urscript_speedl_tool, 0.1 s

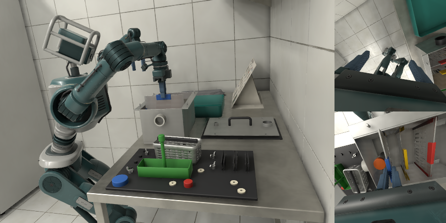R -43 249 1158, 1 100 0, 25 0 97, 10. L -191 162 1575, 0 100 0, 59 0 -81, 110. Base. Camera 464, -3 27 96, 99 10 0

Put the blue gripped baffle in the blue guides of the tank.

speedl(in_tool([0.001, 0.001, 0.136, 0.00, 0.00, 0.00]), a=5) # right
rq_move(255) # right
speedl(in_tool([0.000, 0.000, 0.000, 0.00, 0.00, 0.00]), a=5) # left
rq_move(0) # left
set_base([0.000, 0.000, 0.00])
